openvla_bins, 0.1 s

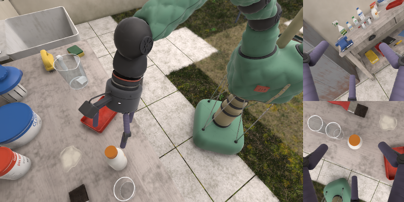R -98 82 406, -26 83 49, -96 -25 -9, 102. L 652 84 393, -94 30 -12, -31 -70 65, 102. Camera 604, 0 -57 -82

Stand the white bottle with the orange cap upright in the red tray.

127 129 127 128 128 128 255 128 128 128 128 128 128 255
